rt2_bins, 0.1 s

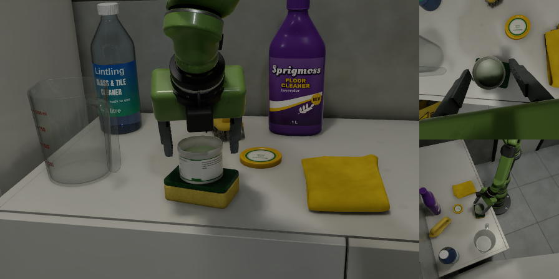R 402 369 76, 53 13 -84, 24 -97 0, 80. Camera -235 214 348, 91 20 -37, 20 -98 -4

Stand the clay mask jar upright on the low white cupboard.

0 127 128 123 128 128 128 58
